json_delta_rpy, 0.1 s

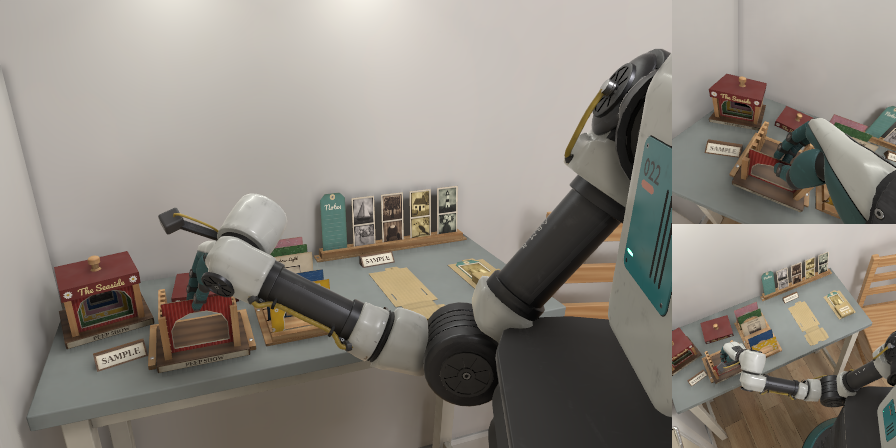R 596 -283 110, 38 9 -92, 45 -89 10, 1, tips 15 39 124, 24 55 125, 6 55 125, -10 43 56, -22 42 51. Base. Camera 235 369 526, 18 -91 -38, -98 -19 -2

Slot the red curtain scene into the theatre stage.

{"arm": {"position": {"x": -1.8, "y": -4.1, "z": 10.8}, "grip": 0.05}}
